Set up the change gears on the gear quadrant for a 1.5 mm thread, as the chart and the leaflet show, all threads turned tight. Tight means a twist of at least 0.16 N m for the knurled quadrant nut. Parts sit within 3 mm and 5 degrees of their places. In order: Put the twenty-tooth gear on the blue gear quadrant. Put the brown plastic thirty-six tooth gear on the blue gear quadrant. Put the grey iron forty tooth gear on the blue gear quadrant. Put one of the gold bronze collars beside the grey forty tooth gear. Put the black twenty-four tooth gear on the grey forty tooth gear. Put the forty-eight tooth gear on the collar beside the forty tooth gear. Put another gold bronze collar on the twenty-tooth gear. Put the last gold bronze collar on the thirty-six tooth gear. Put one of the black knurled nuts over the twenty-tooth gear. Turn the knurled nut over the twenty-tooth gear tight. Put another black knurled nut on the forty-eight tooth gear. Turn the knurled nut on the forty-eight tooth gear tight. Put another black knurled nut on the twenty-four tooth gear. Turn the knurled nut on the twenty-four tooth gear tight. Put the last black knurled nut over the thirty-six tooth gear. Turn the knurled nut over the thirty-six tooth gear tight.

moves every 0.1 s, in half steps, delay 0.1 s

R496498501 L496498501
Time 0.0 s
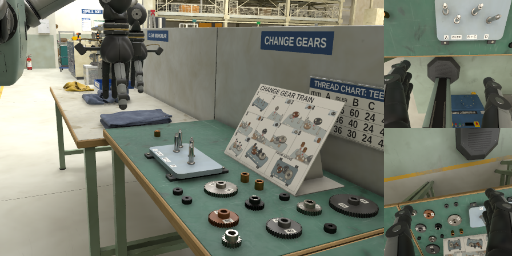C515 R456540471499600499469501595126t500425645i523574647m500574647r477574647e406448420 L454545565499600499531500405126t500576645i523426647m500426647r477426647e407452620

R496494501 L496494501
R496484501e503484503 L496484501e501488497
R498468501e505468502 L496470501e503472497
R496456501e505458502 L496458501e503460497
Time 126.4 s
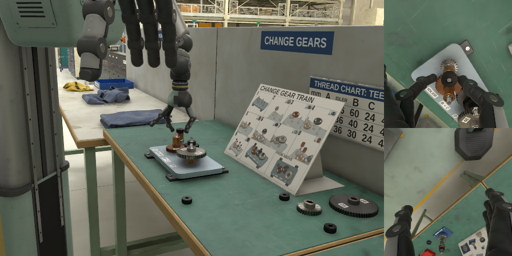C515 R483508347499600500529501596126t500425645i523574647m500574647r477574647e413416334 L492587583500600500598500482036t500526645i523398629m500472646r477397629e465448605

L500500500500490500500t500489500m500510500
Lt500501500m500511500
Lt500498499m500502500
L493498503500506500500t500487495i500503502m500517493r500502501
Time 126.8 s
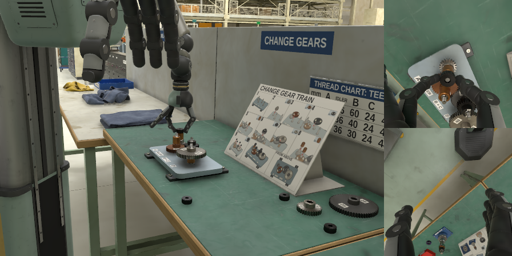C515 R484508347499600500529501596126t500425645i523574647m500574647r477574647e413416334 L492587583500600500599500486026t500523646i523398629m500480647r477397629e465448605

L496500501500530500500t500473488i500505504m500532483r500505504
L496500501500556500500t500465481i500506505m500542473r500506505
L496498501500568500500t500466482i500506505r500506505
L498498505502564499500t500466482i500506505m500541474r500506505
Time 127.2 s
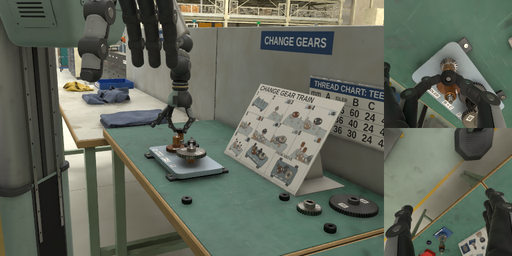C515 R483508347499600500529501596126t500425645i523574647m500574647r477574647e413416334 L492588582500600499589500454020t500520644i523403634m500482645r477403634e466448605

L499498507502542499500t500467483i500507505m500542474r500507505
Li500507504r500507505
Li500507504r500507504
Li500507504r500506504
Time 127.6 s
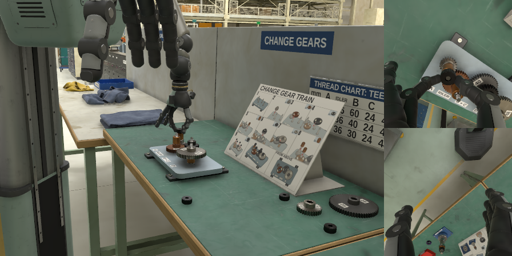C515 R483508347499600500529501596126t500425645i523574647m500574647r477574647e413416334 L492588582500600500579500438020t500519644i523412639m500482645r477411640e467448605

L501498508500504500500
L501498508499516498500i500506503r500505503
L501498508501524497500i500506503r500502501e494500500
L501498508502518499500
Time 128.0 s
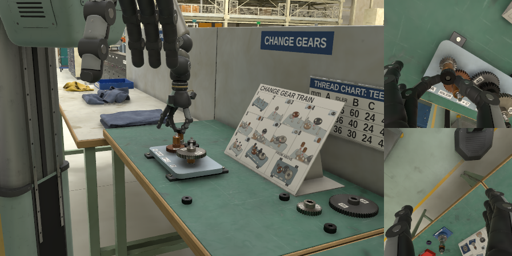C515 R483508347499600500529500596126t500425645i523574647m500574647r477574647e413416334 L492588582500600499571500430019t500519644i523419643m500482645r477417643e467448605

Li500504502r500501500
hold
Lr500502501
Lt500476488m500533482r500502501
L502496510501498497500t500491497i500499500m500512496r500500501
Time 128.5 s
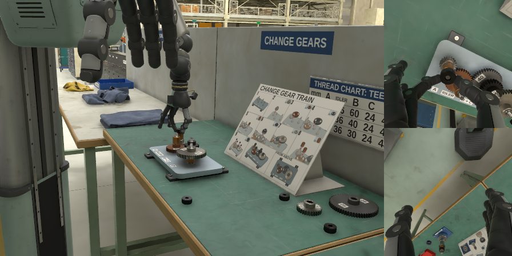C515 R483508346499600500529500596126t500425645i523574647m500574647r477574647e413416334 L492588582499600499570500429019t500519644i523422645m500482645r477418644e467448605

L502496510501494497500t500501500m500500501r500499500
L502496510m500499500r500499499
L503492507
L502476506t500499499m500499499r500503501
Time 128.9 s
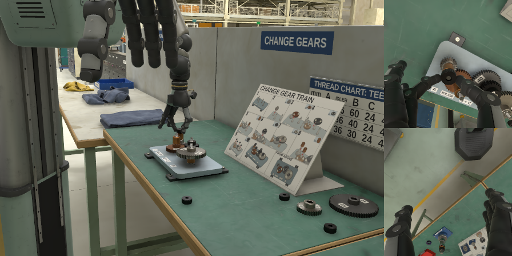C515 R483508347499600500529501596126t500425645i523574647m500574647r477574647e413416334 L492587583500600499572500431025t500523645i523421644m500480646r477421646e466447605

L500462500t500501499m500498499r500503501
L501454476t500505499i500493496m500493500r500492495
L502454445500498500500t500509500i500486492m500491501r500479487
L504468412500496500500i500486492r500475484
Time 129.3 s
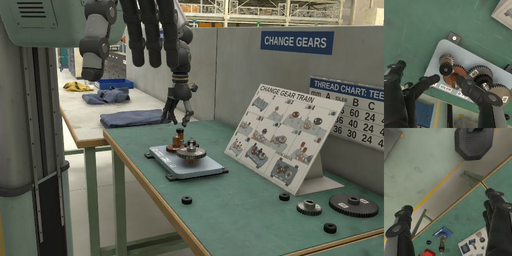C515 R483508347499600500529501596126t500425645i523574647m500574647r477574647e414416334 L492578578500600500572500431033t500526644i523415641m500475646r477420645e462442604

L505486388500492500500i500487491r500483489
L507502379500486500500i500489492m500498500r500491493
L506510375500482500500i500492493
L505514373500474500500i500495496r500496497
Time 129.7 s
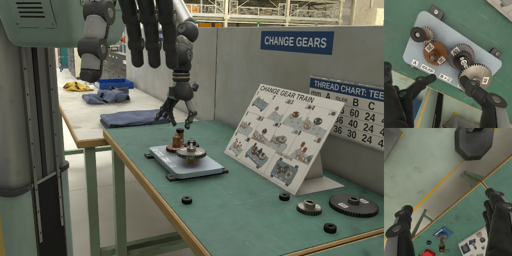C515 R484508347499600500529501596126t500425645i523574647m500574647r477574647e414416334 L494578548500600500580500440042t500531644i523399631m500471646r477406636e474455604

L504518376500466500500
L504520376500458500500i500498498r500494495
L504522376500450500500i500496497e619632420
L504524382500442500500r500496496
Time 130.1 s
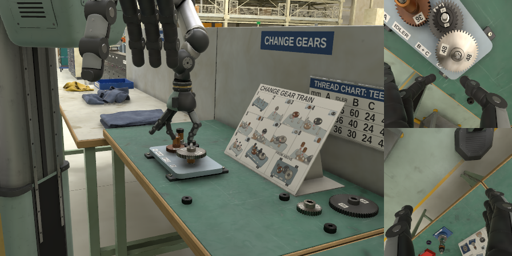C515 R483508347499600500529501596126t500425645i523574647m500574647r477574647e413416334 L495582525500600499594500465042t500531644i523400631m500470646r477402633e498483594

L506524392502436499500
L501526394501426502500i500499499e593578378
L500524399500418500500r500493494e597540371
L504526403502410499500e595512367
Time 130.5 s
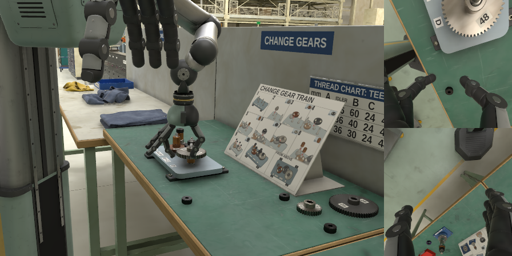C515 R483508347499600500529501596126t500425645i523574647m500574647r477574647e413416334 L497588498500600500596500527042t500531644i523397629m500470646r477400632e519499568

L505526410500402500500r500496496e582490361
L503526421500402500500r500499499e563486382
L502524435500410500500e541490404
L500520452500424500500e521498435
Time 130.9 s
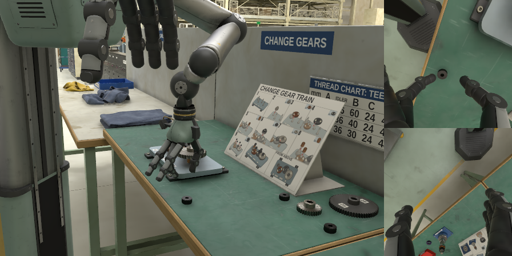C515 R483508346499600500529501596126t500425645i523574647m500574647r477574647e413416334 L498594483500600500563500578042t500531644i523397629m500470646r477398629e533497542

L499516466498438501500e506508461
L498514479498456501500
L498512490498474501500
L500508496499488498500
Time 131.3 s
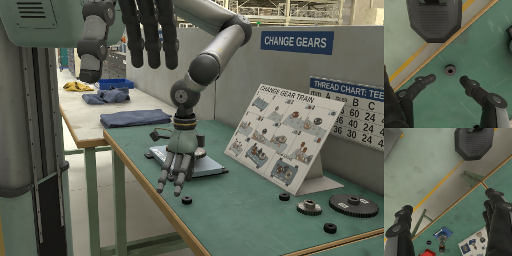C515 R483508346499600500529500596126t500425645i523574647m500574647r477574647e413416334 L498597477500600500531500595042t500531644i523397629m500470646r477398629e534500536

L500504500499496498500
hold
hold
hold
hold
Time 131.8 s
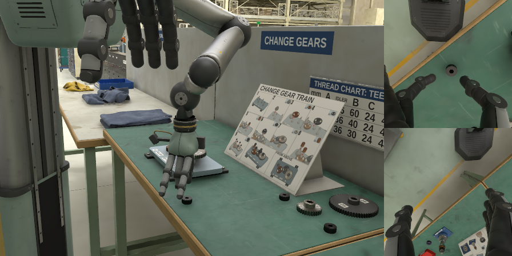C515 R483508346499600500529500596126t500425645i523574647m500574647r477574647e413416334 L498598477500600500531500595042t500531644i523397629m500470646r477398629e533500536

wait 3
L503514507
L506528510
L506536510
L507534508t500499500m500501500
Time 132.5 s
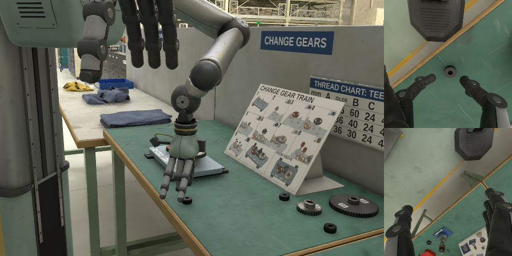C515 R483508346499600500529500596126t500425645i523574647m500574647r477574647e413416334 L499602478500600500531500595042t500531644i523397629m500470646r477398629e532502538

L505530507t500496500m500505500
L501524504t500492500m500508500
L498514501t500490500m500511500
L496510501t500497500i500501501m500506499
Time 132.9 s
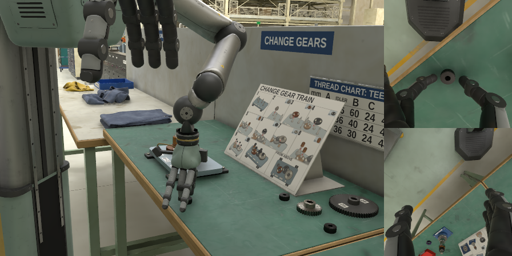C515 R483508346499600500529500596126t500425645i523574647m500574647r477574647e413416334 L500608479500600500531500595030t500525644i523397629m500477646r477398629e530505539

Lt500487496i500505504m500521492r500504503
Lt500496499i500501501m500507498r500501500
Lt500484495i500504503m500523491r500504503
Lt500473488i500506505m500538479r500505504
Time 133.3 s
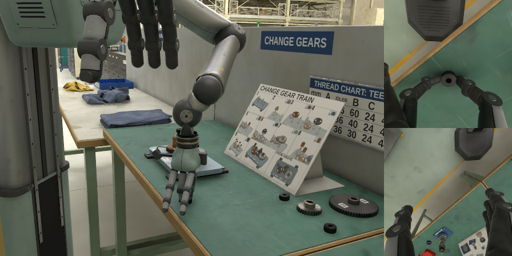C515 R483508346499600500529500596126t500425645i523574647m500574647r477574647e413416334 L500609479500600500531500595024t500523644i523399631m500481645r477400631e530505539

L499498503500498500500t500469484m500543473r500506505
L500484506500494500500i500506505r500506505
L499468513500488500500t500470485i500507505m500541475r500507505
L500458532498470501500t500471486i500507504r500507504
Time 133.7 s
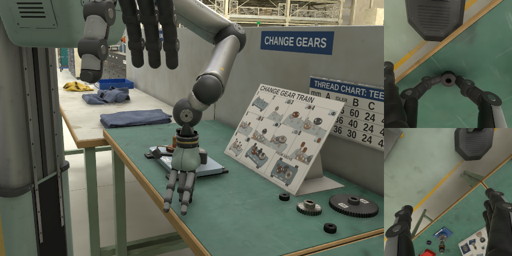C515 R483508346499600500529500596126t500425645i523574647m500574647r477574647e413416334 L500607480500600500528500596021t500521643i523406636m500482645r477406636e530504541

L501456551498448501500i500506504r500507504e494470561
L502454570500430500500t500472487i500506503m500541476r500507504e488464576
L503450583500418500500i500507504r500507504e476460591
L502450590500410500500i500505503m500540476r500507504
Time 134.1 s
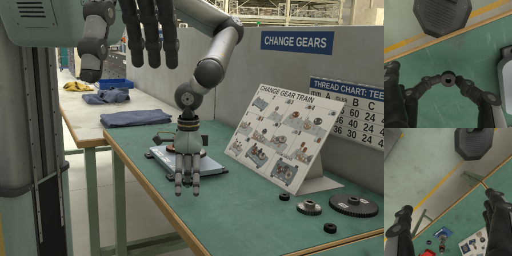C515 R483508346499600500529500596126t500425645i523574647m500574647r477574647e413416334 L500597492500600500485500599021t500521643i523414642m500482645r477415641e527496558

L502454590500408500500t500473487i500505502r500507503
L502458592501408502500
L504460591501408502500m500540477
L504462591500408500500t500474488i500502501
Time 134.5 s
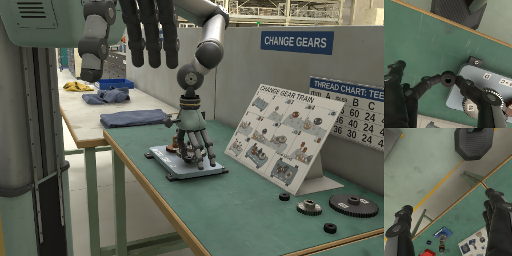C515 R483508347499600500529500596126t500425645i523574647m500574647r477574647e413416334 L501587512500600500425500566021t500521643i523421644m500482645r477422645e514485581

L503464587500410500500
L502470581500418500500m500539477
L502478568500430500500
L500488554502444499500
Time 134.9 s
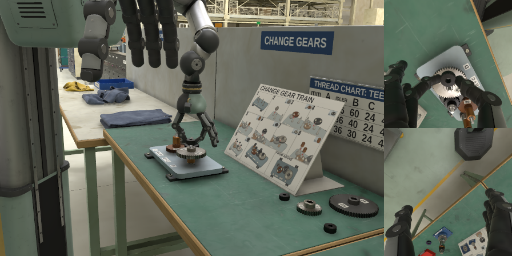C515 R483508347499600500529500596126t500425645i523574647m500574647r477574647e413416334 L502580530500600499400500508021t500521643i523422645m500482646r477423645e495473597

L502494542502456499500
L502502525500472500500
L499508513500486500500
L499506507
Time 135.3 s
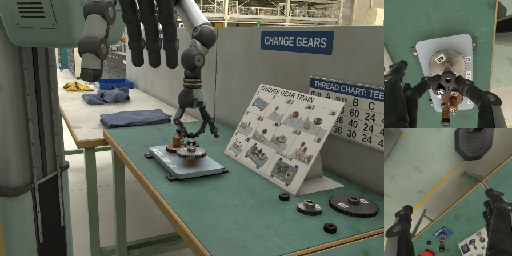C515 R483508347499600500529501596126t500425645i523574647m500574647r477574647e413416334 L503580538500600500402500478021t500521643i523422645m500482646r477423645e489470600

hold
hold
hold
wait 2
L497500497
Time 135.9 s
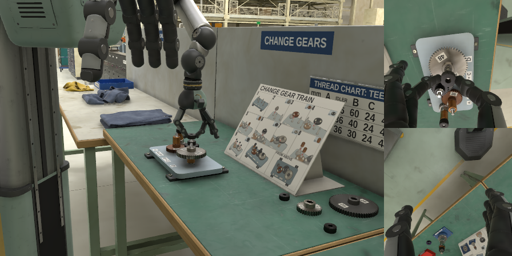C515 R483508347499600500529501596126t500425645i523574647m500574647r477574647e413416334 L503580538500600500402500478021t500521643i523422645m500482646r477423645e489470600

hold
L497498499
hold
hold
L498510501
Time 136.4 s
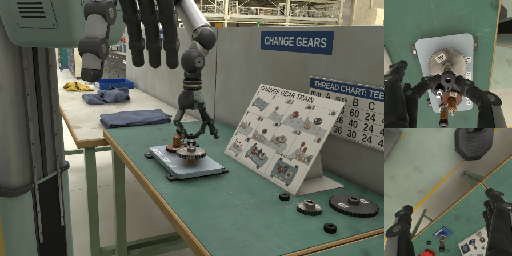C515 R483508347499600500529501596126t500425645i523574647m500574647r477574647e413416334 L503580538500600500402500478021t500521643i523422645m500482646r477423645e489470600

L499520503
L499516503
L500510500
L497508499
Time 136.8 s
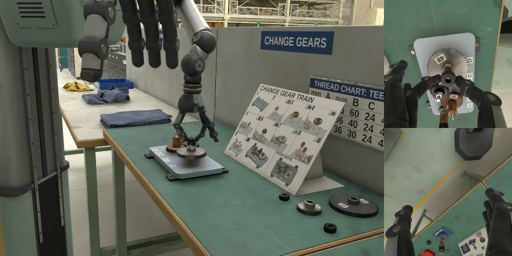C515 R483508347499600500529501596126t500425645i523574647m500574647r477574647e413416334 L503584538500600500402500478021t500521643i523422645m500482646r477423645e490471599

L496508500
L496508501
L498508501
hold
